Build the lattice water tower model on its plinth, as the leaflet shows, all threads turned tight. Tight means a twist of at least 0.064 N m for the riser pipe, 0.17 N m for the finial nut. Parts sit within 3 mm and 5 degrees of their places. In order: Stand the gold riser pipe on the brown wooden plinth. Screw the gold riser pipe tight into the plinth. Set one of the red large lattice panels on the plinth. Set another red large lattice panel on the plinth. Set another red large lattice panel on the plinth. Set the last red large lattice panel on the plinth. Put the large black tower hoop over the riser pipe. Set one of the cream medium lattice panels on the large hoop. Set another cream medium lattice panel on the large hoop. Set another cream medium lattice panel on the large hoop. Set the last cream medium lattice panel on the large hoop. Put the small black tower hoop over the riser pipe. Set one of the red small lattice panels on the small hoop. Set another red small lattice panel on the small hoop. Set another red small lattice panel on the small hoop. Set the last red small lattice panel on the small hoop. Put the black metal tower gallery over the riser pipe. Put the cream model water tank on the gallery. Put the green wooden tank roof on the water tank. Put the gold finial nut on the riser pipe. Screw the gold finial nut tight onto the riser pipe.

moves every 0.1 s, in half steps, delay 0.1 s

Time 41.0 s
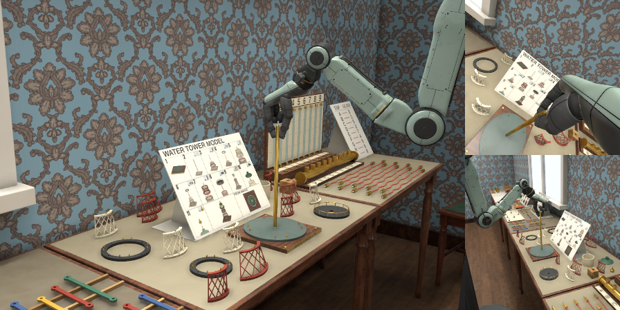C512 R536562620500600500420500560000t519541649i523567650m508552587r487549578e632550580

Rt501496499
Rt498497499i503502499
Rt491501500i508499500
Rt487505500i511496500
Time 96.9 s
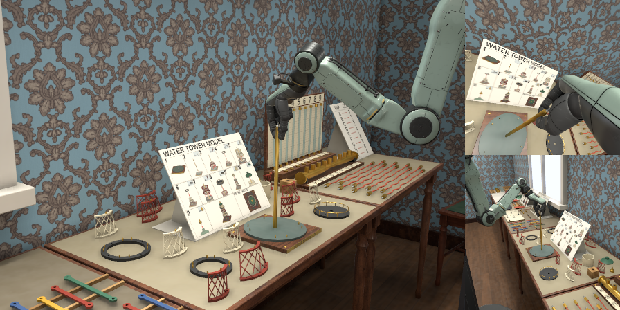C512 R536563620500600501458499591000t516542649i522569650m508554575r487551568e626549579

R498500499t501499500i500501500
hold
Rt501496500i499504500
hold
Rt501498500m500500501r500499501
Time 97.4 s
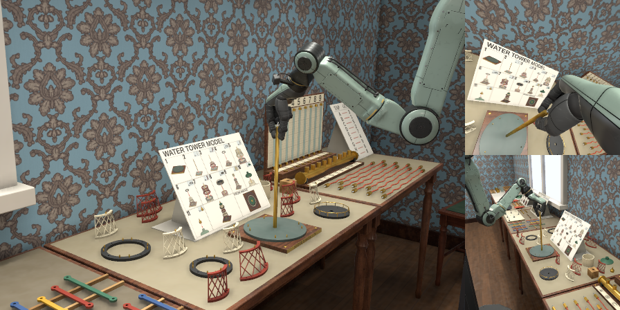C512 R536563619500600500458499591003t516540649i522571650m508554575r487551568e626549579

Rt502500500m500499506r500498506
Rt502501500m500499505r500497508
Rt502501500m499499509r500498508
Rm500500504r500499506
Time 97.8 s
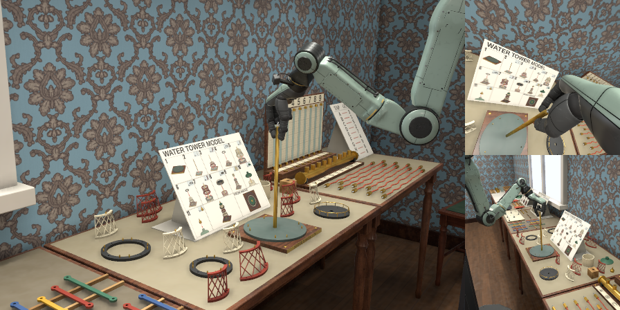C512 R536563619500600500458500591006t518538649i521574651m509553580r487549573e626549579

hold
Rm500500503
hold
Rt500499501i500503501
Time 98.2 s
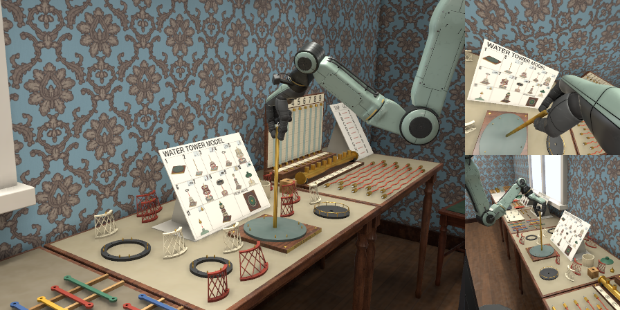C512 R536563619500600500458500591005t519538649i521574651m508553584r487548579e626549579

Rt500488503i500515503m499501514
Rt500470503i503532503m498510538
Rt501460500i508541499m497550558r500500501
Rt501462496i508535496m501567547
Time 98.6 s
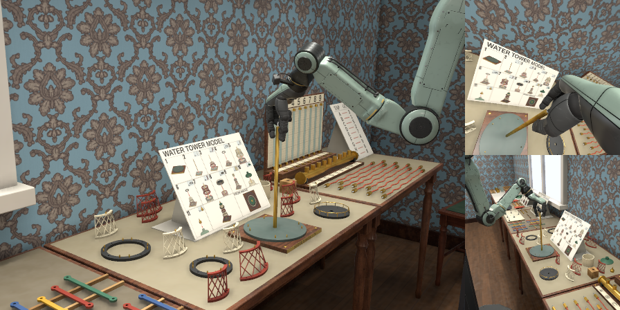C512 R536563619500600500458500591027t519526652i521591654m507553604r487548579e626549579

Ri507520495m502551522
Rt500489497i503508498m503528502
Rm501513499
hold
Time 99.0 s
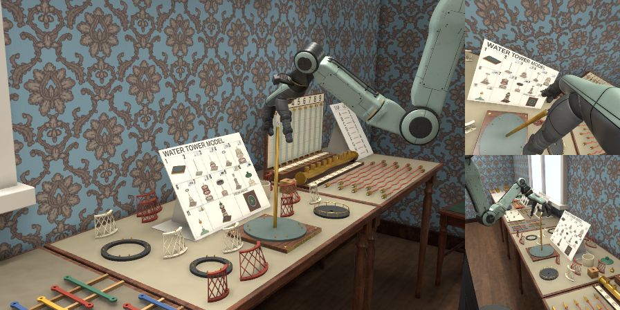C512 R536563619500600500458500591110t520489648i530622650m508615651r487548580e626549579

hold
hold
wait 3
R500500500500494500500t500506501i500496501m500498500
R500500500500486500500t500509501i500492501m500495500
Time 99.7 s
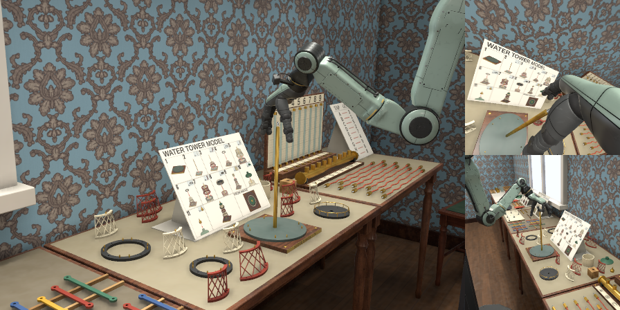C512 R536563619500600500458500591115t520487648i531625649m508626650r487548580e626549579

R500500500500478500500t500512501i500490501m500491500
R499500502500472500500t500511500i500490500m500490500
R499500502499468502500t500511500i500490500m500489500
R500500503499466502500t499510500i500490500m500489500
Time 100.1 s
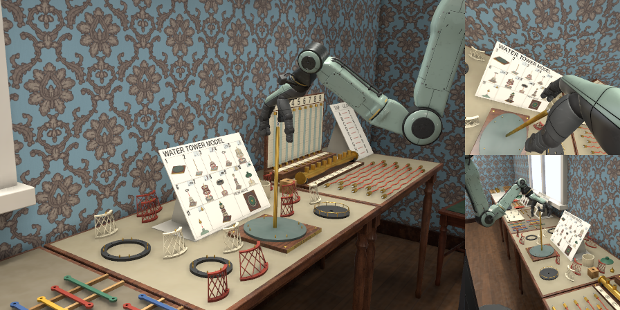C512 R536563619500600500444500583096t520500649i530614650m508617650r487548580e629549579

R500500500500466500500t499511500i500490500m500489500
R500500500502464501500t500511500i500490500m500489500
R499502502500464500500t500510500i500490500m500489500
R499502502500466500500t500509500i500490500m500489500
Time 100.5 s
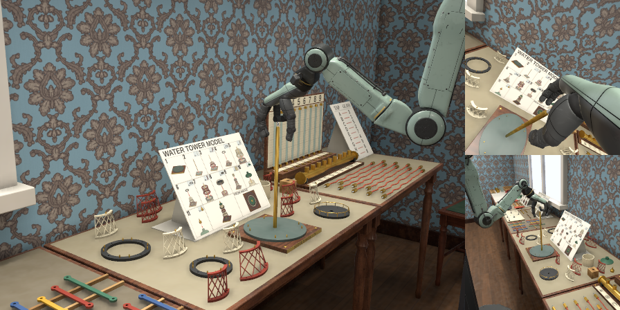C512 R536563620500600500423500564069t519514649i530600650m508603650r487548580e632550579

R499500502499468502500t500509500i500490500m500490500
R500500500499472502500t500509500i500489500m500490500
R500500500500480500500t500509500i500489500m500489500
R500500500500486500500t500508500i500494500m500489500
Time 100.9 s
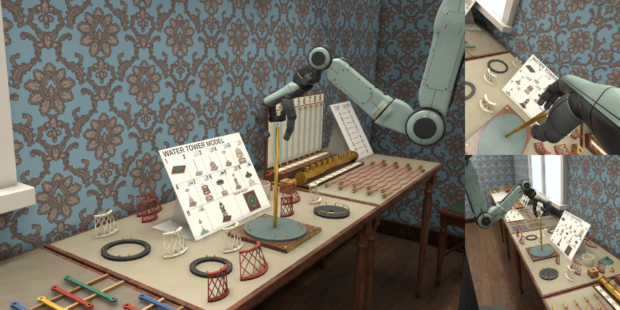C512 R536563620499600500410500543044t519525649i530587650m508590650r487548580e633550580

Rt500503500i500495500m500495500
Rt500503500m500496500
Rt501505499i500495499m500497499r500500499
Rt500501500i500499500m500499500r500501500
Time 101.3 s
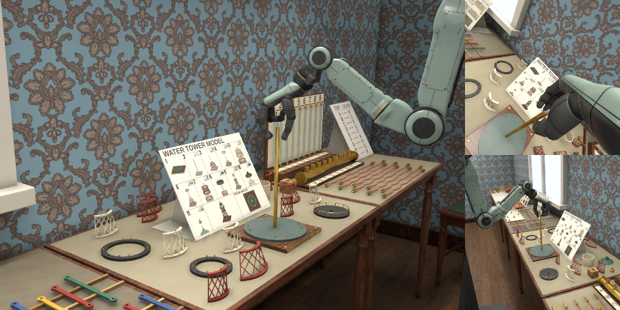C512 R535564620499600500407500537029t519531649i530580651m508580650r487548580e632550581

Rt500501500
Rt500499500r500500501
Ri500501500
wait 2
Rt500503500i500494500m500496500
Rt500504500m500495500
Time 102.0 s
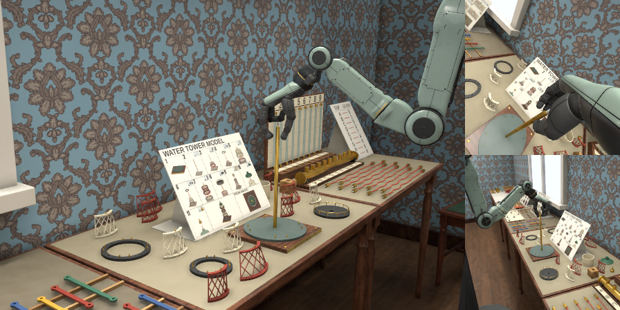C512 R535564620499600500407500538026t520534648i530579650m508579650r487548580e632550581

Rt500504500i500493499m500495499
Rt500504500i500493499m500495499
Rt500504500i500494500m500495500
Rt500499500
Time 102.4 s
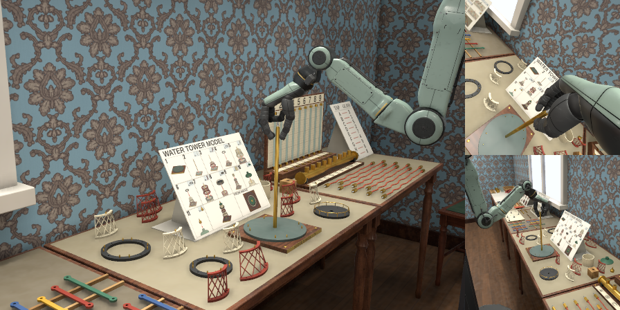C512 R536564620499600500407500538014t520538649i531569650m508572649r487548580e632550581

Ri500495500m500496500
Ri500494500m500495500
Rm500495500
Rm500495500
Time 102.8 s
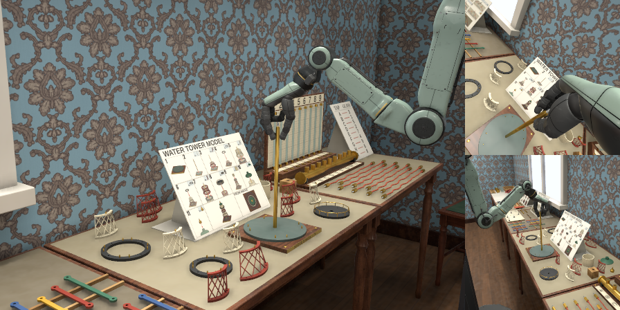C512 R535564620499600500407500538009t520537649i531563651m508566650r487548580e632550581

Rt500507499i499496499m500498499r500500499
Rt501517496i498492497m499495497r500500497
Rt501517495i498491496r500500496
Rt501514496r500500496
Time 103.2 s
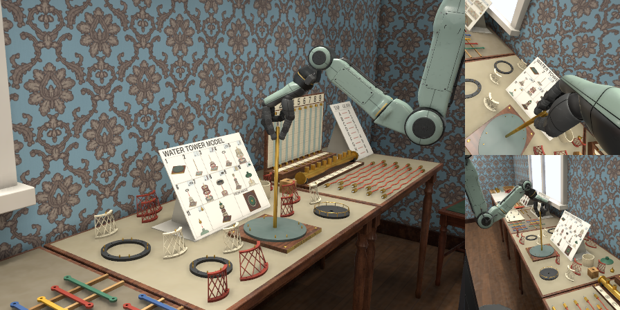C512 R536564620500600500407500538002t519540648i530561650m508561648r487548578e632550581

Rt502518494i498490496m500495498r500500496
Rt503521493i497489496m500494497r500500497
Rt503524491i496488495m500493496r500500497
Rt504527490i496487495m499492496r500501497
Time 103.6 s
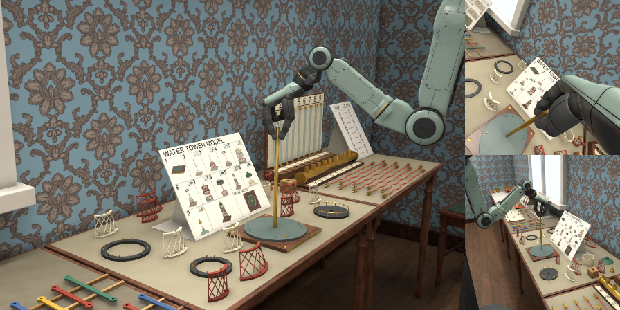C512 R536564619500600500407500538000t519541648i531559650m508559647r487549574e633550581

R497500503500506500500t504530488i495485493m499491495r500501497
R496500505500520500500t505531487i495484493m499490495r500501497
R495500506500530500500t505532486i495483492m500491495r500501497
R497500507501532498500i497481492m500492496
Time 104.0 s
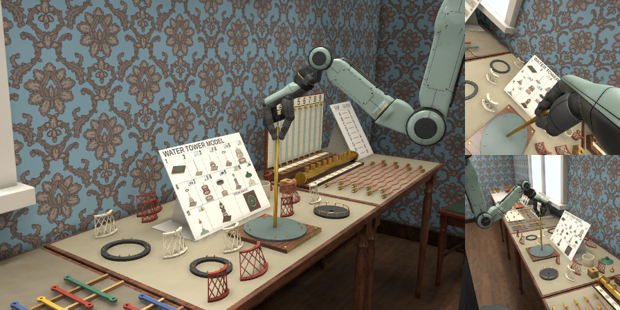C512 R536564619500600499411500546000t518543648i528561650m506556646r487550570e633550580

R497500507501532498500
R494500508502534501500i495488495r500502499
R494500508502534501500
R494498508502532501500
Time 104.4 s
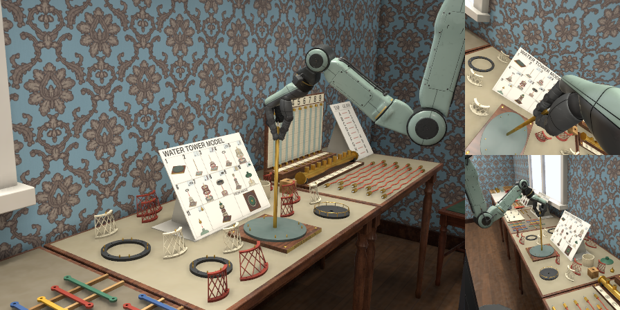C512 R536564619501600500426501567000t519545647i530558650m507552644r487551568e632550579

R495498509500534503500t505530487i496483492
R497500510500536503500
R496500512500536503500
R496500512500536503500
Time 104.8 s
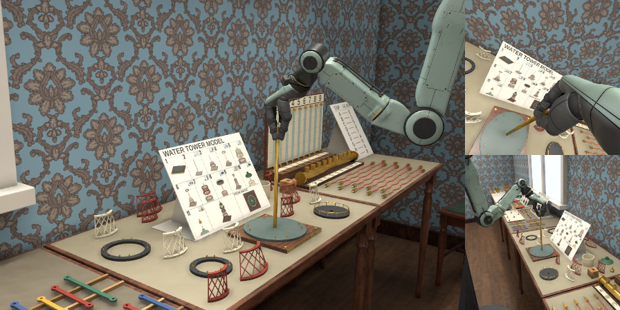C512 R536564619501600500444500583000t517545647i530556649m508554645r487552567e629549579

R496500512499534502500
R496500512499534502500
R497500513500528503500i495487494
hold
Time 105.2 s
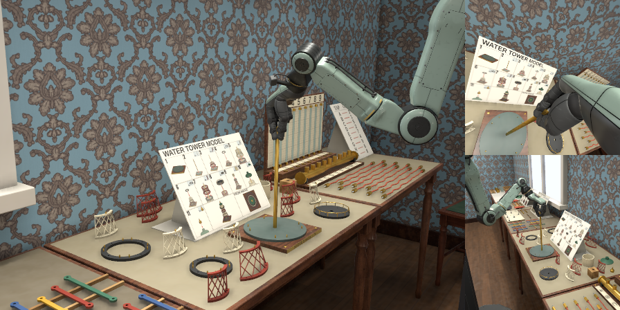C512 R536564619501600500465500594000t516546647i530555648m508555645r487552567e625549579

R497500513497506503500
hold
hold
R499502504500500500500
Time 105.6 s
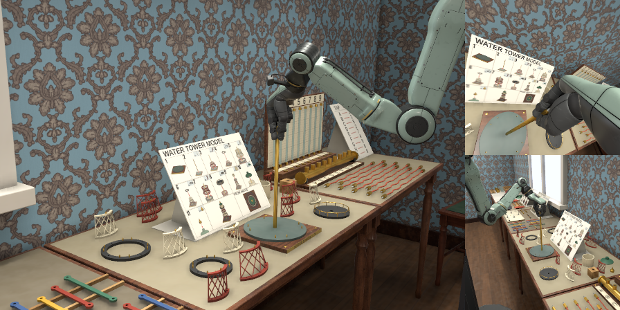C512 R537564619502600500468501595000t517545647i532554648m508555645r487552567e623548579

hold
hold
hold
Rt506527489i494491496m498494497r500499500
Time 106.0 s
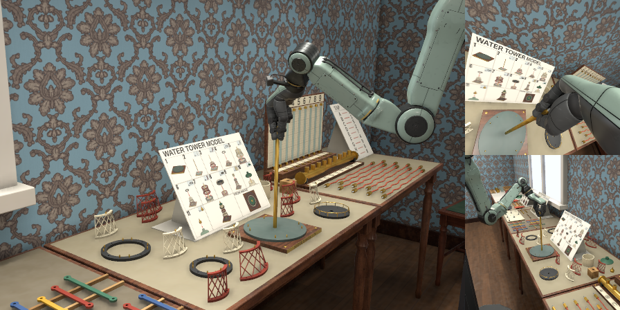C512 R537564619503600500467501595000t517546647i532554648m508555645r487552567e623548579

Rt505515494i497501499m499503500r500498504
Rt504496500i499515502m501516504r500499506
Rt505486502i501520501m501518504r500497509
Rt505485502i501523500m500520505r500499507
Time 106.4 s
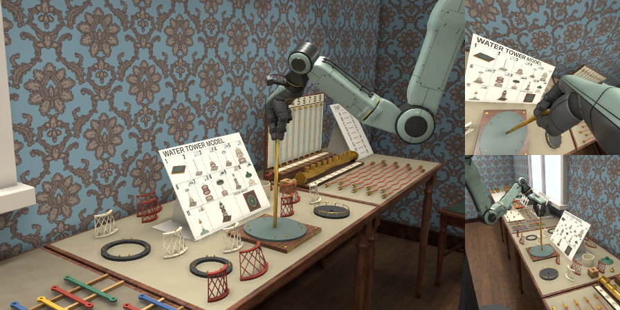C512 R536564618502600500467501595000t518545647i530559649m507559645r487550572e623548579

Rt501489501i500520500m501525506r500499506
Rt500497500i499509500m500513502r500500503
Ri499501500m500503500
R500498497500498500500i500498501
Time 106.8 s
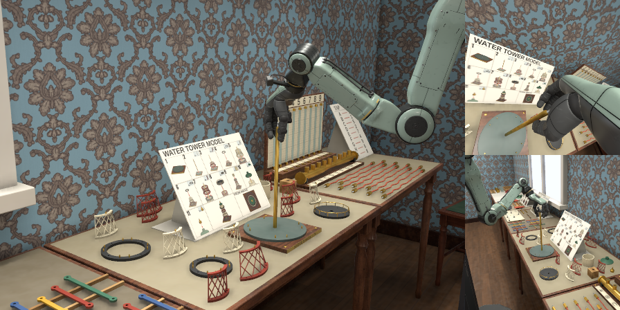C512 R536564620502600500468501595031t520532648i531582649m508583650r487549579e623548579

R499496502500494503500t499501501i500497501m500497500
R498498506499486504500t499502501m501498500
R499500504500478503500i500499500
R499500502500472500500t500501500
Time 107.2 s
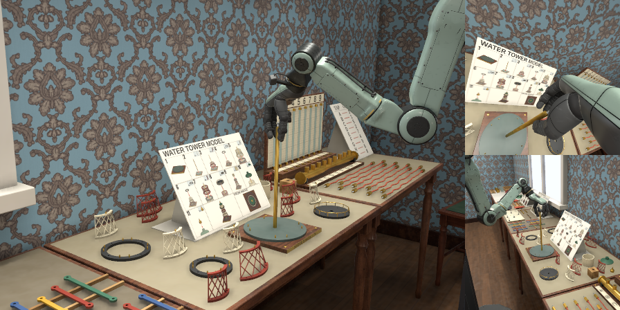C512 R536564620500600500461500592027t520533649i531579650m508580650r487549579e625549579

R500500497500468500500
R500500497500466500500
R500500500500464500500
R500500500499464502500
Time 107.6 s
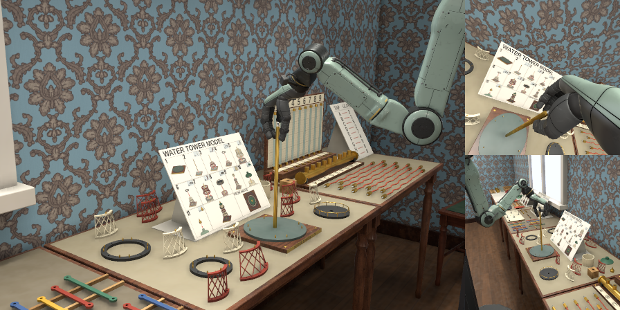C512 R536564620501600500439501579026t520534649i531579650m509579650r487549579e629549579

R500500500499466502500
R500498500502466501500
R498498499502464501500
R498500499500466500500
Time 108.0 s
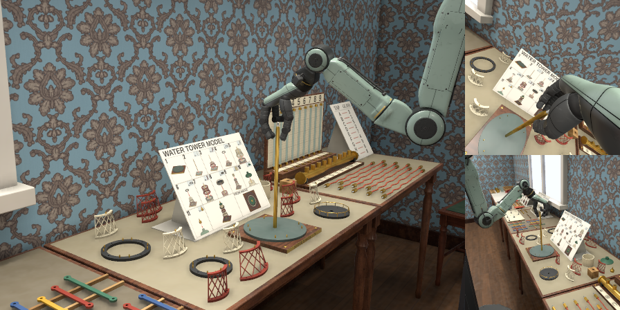C512 R536564620500600500419500559026t520534649i531579650m509579650r487549579e632550579

R500502500500470500500
R500500500499476502500
R500500500497482500500
R500500500500488500500
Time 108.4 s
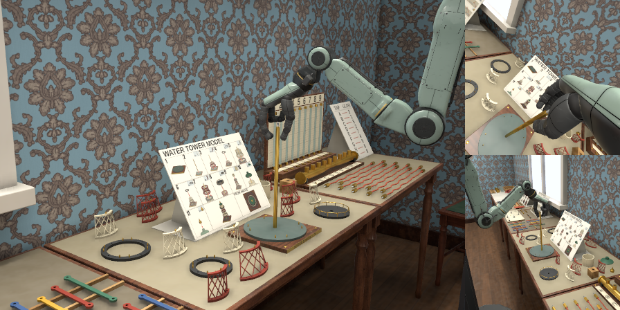C512 R535564620500600500409500540026t520534649i531579650m509579650r487549579e632550580

hold
hold
Rt500502500i500498500m500499500
Rt500505500i500495500m500495500
Rt500506500i500494500m500495500
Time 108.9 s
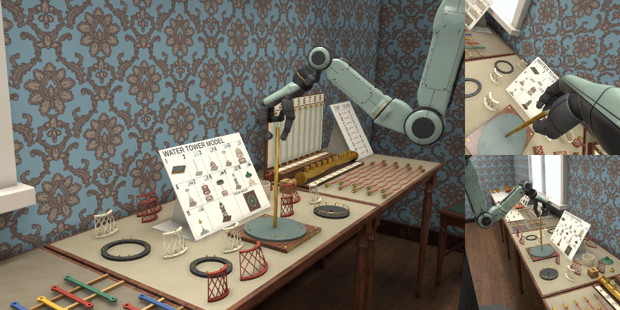C512 R535564620500600500407500537025t520534649i531578650m509579650r487549579e632550581

Rt500506500i500494500m500494500
Rt500501500i500494500m500494500
Ri500494500m500494500
Ri500494500m500494500
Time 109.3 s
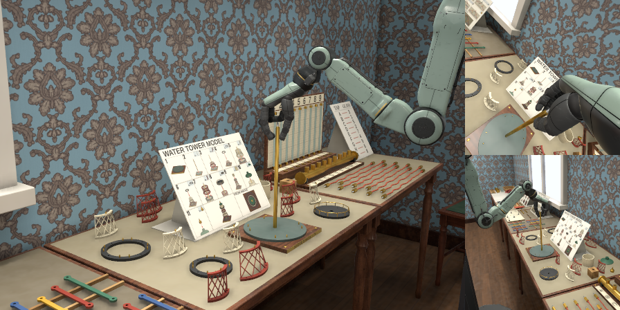C512 R536564620500600500407500537014t520538649i531571650m509572650r487549579e632550581

Ri500494500m500494500
Ri500495500m500494500
Rt500508498i499497499m499498499
Rt502519494i498493496m499495496r500500497
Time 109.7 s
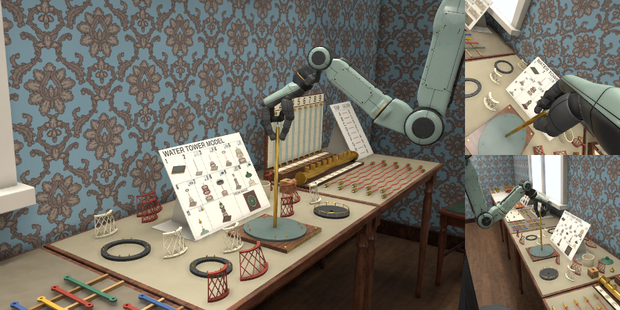C512 R535564620500600500407500537007t520537649i531564651m509564650r487549579e632550581

Rt503530489i497488494m499490493
Rt504534486i497486493m499489493r500500496
R496498502i496485493m499493496r500500497
Rt505532487i496483493m499496499r500500497
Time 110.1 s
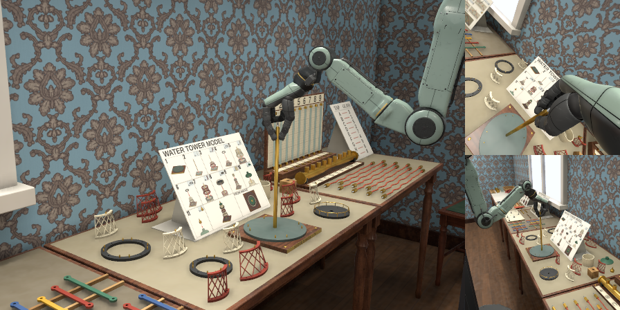C512 R536564620500600500407500537000t519543648i531562649m508556645r487549576e633550581

R495496503500512500500t505532486i496485493m500495498r500500497
R495496503500526500500i496486494r500501497
R492496507500532503500t505530487r500501497
R492496507500534503500
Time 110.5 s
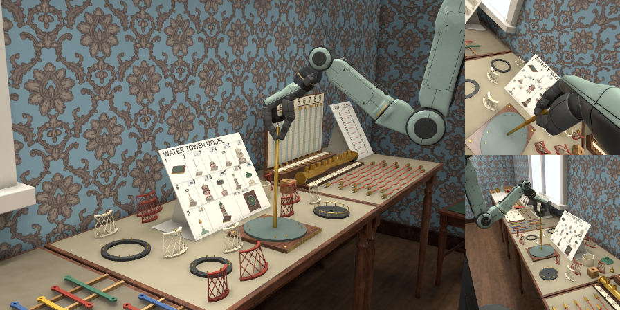C512 R537564619501600499411501546000t518545647i531559649m508555645r487549572e633550580

R492496507502534501500r500501497
R492496507500534500500
R494496508500534500500
R494496508502534501500r500501499
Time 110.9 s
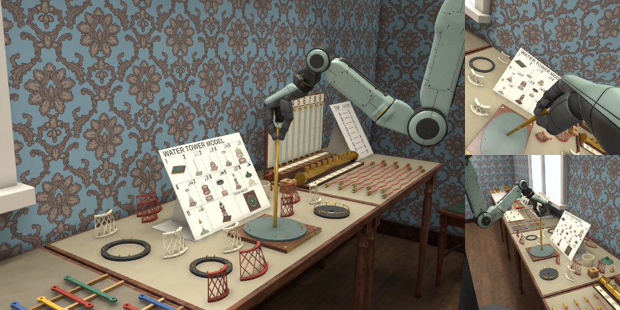C512 R537564619500600499425501566000t517546647i531559649m508556645r487551569e632550579

R494496508502534501500
R495496509500534500500
R494496511500534500500
R494496511502534501500
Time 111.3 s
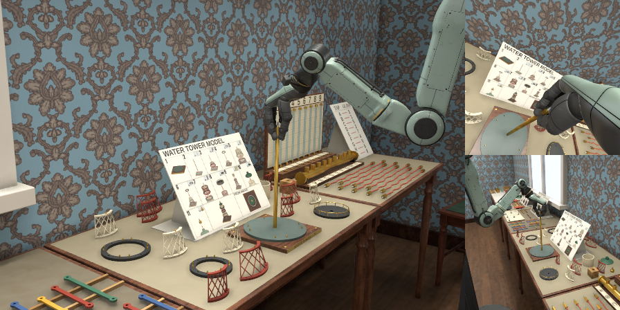C512 R537564619500600499443501582000t515547647i531557648m508558645r487551568e629549579

R496496512500534503500
R496496512499534502500
R496496512499524502500t509530487i496490495m498490496
hold
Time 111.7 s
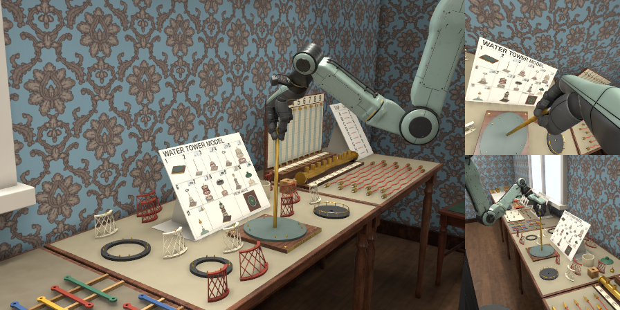C512 R536564619500600500465500594000t513547647i530556647m508559646r487551568e625549579

hold
hold
R502500504500500500500
hold
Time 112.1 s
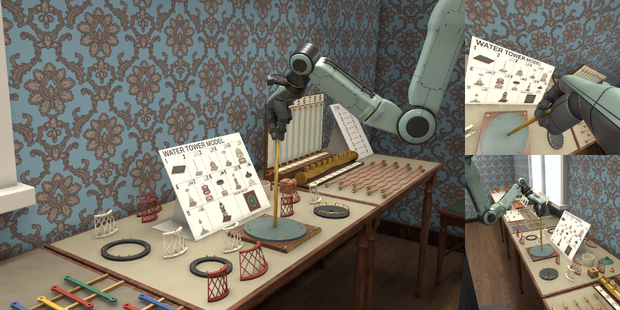C512 R536564619500600499468500595000t511547647i528555647m504557646r487551568e624548579

hold
hold
R500500503500500500500
R500500503
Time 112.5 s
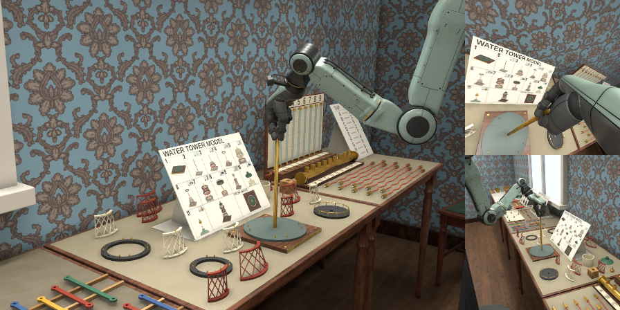C512 R536564618500600499468500595000t513547647i528556647m504558646r487551568e624548578

Rt510528487
Rt510527487m501493496
Rt510527487i498490496
Rt510522489i499492496m501496497
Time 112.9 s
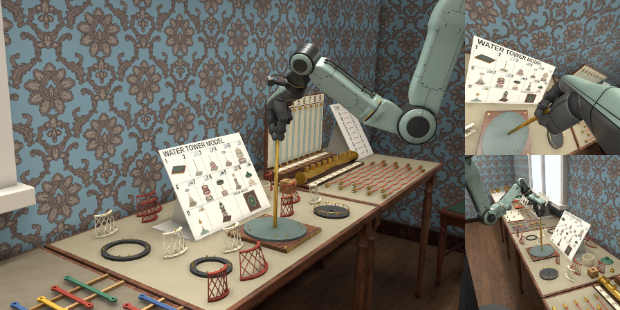C512 R536564618500600499468501595000t514549646i528555647m504556646r487551568e624548578

Rt508506496i501504500m502507501r500498504
Rt507486501i503517503m501519504r500497509
Rt505479502i502525504m501520504r500499508
Rt503478502i502524503m501521504r500499507
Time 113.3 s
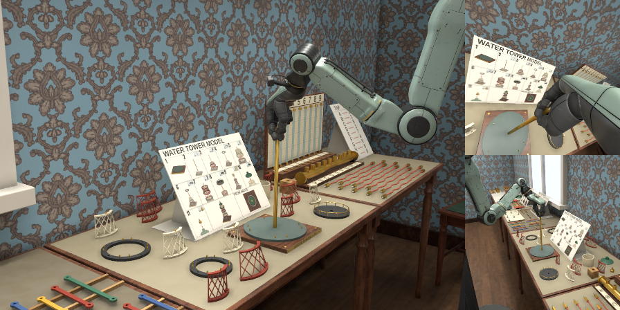C512 R536564618500600499468501595000t519547645i529558647m505562647r487549572e624549578

Rt500489501i500515500m502513501r500500504
Rt499498501i500505500m502505501r500499503
Rt499502501i500500501m502500500
hold
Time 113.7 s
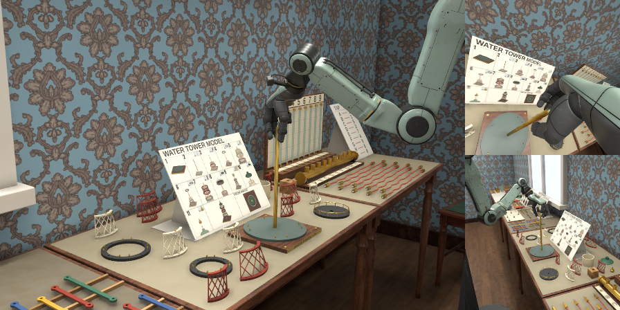C512 R536564619500600499468501595037t521527648i531583650m507584650r487549579e624548578

Rt499502500i500499500
hold
Rm500499499
Rt500501500
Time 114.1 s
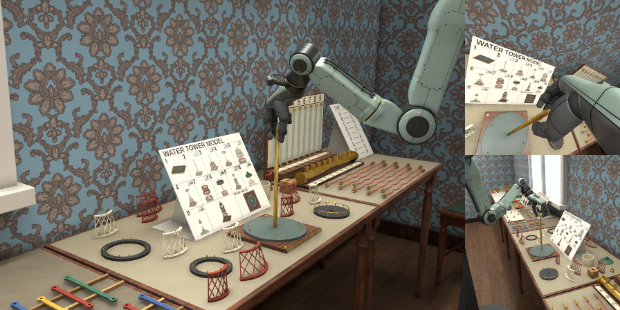C512 R536564619500600499468501595033t520530648i531581650m508582650r487548580e624548578

R502492501500502500500i500497500m500496500
R504478508502502501500t500504500
R504468511502502504500i500497500
R504466508
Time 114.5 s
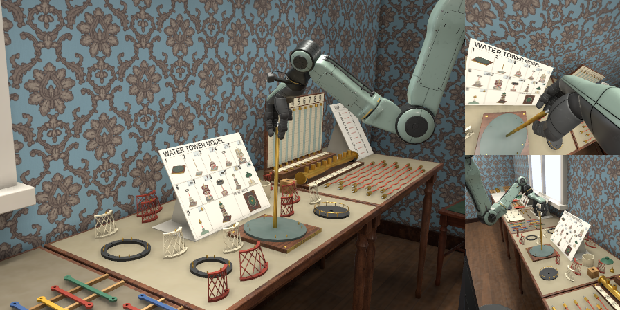C512 R536561620499600500469500595027t520532648i531579650m508579650r487548580e623548579

R505464504502500504500t500502500i499497499m500498499r500500499
R506456499503500505500t499499501i499500500m501500500r500501500
R507456501t500499500i500499500m500499500
R507470503502500501500t500501500i500501500m500501500
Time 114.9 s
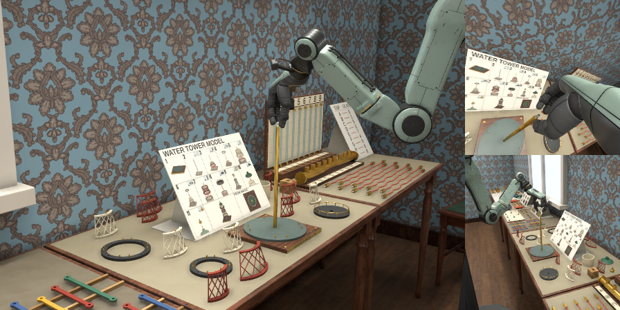C512 R537552620495600502469497595024t520533649i530577650m508577650r487549579e621548579

R516490513502498501500
R528512525501496498500t500501500r500499500
R538530539504490495500
R543544552508482493500
